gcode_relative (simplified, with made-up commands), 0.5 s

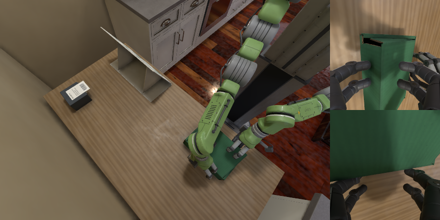R 596 14 860, 2 34 -94, 4 94 34, 76, tips 18 -46 147, 18 46 147, -18 46 146, -18 -46 146. L 448 60 925, 40 -2 -92, 91 -3 40, 47, tips 19 31 130, 18 -32 131, -18 -34 131, -18 31 130. Base. Camera 766 -95 1625, -31 -27 -91, -70 72 2

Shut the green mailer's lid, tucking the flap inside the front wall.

T1 G91 G1 X-0.6 Y0.3 Z-0.2 A0.0 B0.0 C0.0 S75.8
T2 G91 G1 X6.5 Y-0.1 Z-0.9 A0.0 B0.0 C0.0 S44.8
T2 M100 (index) 0.0 0.9 0.0
T2 M100 (middle) 0.0 3.1 -0.6
